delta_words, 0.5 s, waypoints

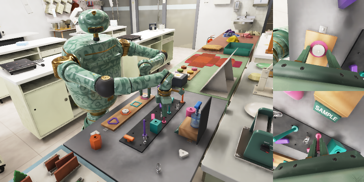R 123 546 780, 0 100 0, 9 0 -100, 9. L 31 583 1066, 0 100 0, 81 0 -59, 55. Base. Camera 616, -2 46 89, 100 5 0

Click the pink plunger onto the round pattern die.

R up 2 close 9 L right 33 up 52 near 11 cw 3 close 33 B500500500
